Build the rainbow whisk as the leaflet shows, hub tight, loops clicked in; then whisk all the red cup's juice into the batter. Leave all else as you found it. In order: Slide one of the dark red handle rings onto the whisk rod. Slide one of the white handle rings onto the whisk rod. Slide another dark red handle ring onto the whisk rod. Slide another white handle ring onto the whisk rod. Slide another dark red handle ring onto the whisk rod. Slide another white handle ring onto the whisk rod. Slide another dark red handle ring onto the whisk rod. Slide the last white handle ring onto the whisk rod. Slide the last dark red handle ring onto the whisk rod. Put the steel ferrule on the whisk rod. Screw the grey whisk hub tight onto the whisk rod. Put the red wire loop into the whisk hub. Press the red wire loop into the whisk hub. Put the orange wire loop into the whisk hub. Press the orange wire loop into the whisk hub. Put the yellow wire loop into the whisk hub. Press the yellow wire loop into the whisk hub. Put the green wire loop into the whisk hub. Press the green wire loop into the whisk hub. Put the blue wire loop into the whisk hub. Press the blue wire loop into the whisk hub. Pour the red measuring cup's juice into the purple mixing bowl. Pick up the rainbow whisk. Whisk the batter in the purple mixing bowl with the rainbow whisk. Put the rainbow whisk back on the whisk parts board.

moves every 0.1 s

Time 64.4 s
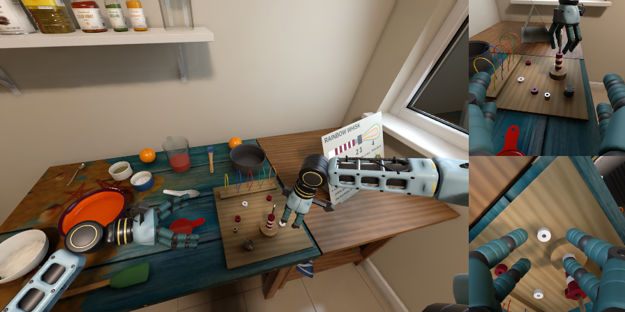C540 R549636332495600501461499408038t519473631i519528631m481526631r481474631e610551290 L468612316590526535536500407112t519566631i519434631m481434631r481566631e396606224

R505539507499467494500
R501532503500476496500
R500518501500486497500
R499508499
R500501499501498500500
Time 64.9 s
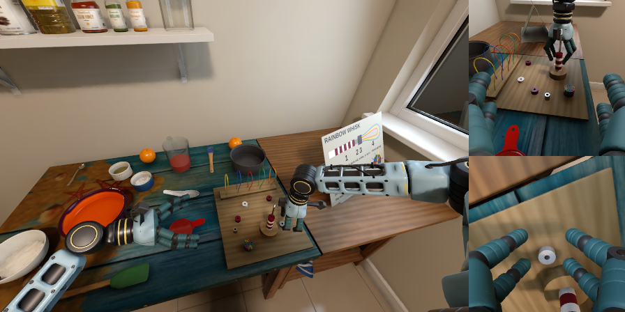C540 R550646334500600499488499401038t519473631i519527631m481526631r481474631e605555296 L468612316590526535536500407112t519566631i519434631m481434631r481566631e396606224

hold
hold
R500507500t500505500i500495500m500495500r500504500
R500513500501500499500
R500513499t500505500i500495500r500504500
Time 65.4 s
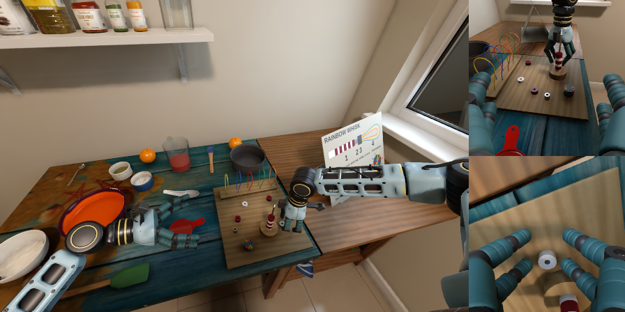C540 R550649334500600500488500401030t519477631i519523631m481523631r481477631e605556296 L468612316590526535536500407112t519566631i519434631m481434631r481566631e396606224

Rt500505500i500495500m500496500r500504500
Rt500505500i500495500m500496500r500504500
Rt500505500i500495500m500496500r500504500
Rt500505500i500495500m500496500r500504500
Rt500505500i500495500m500496500r500504500
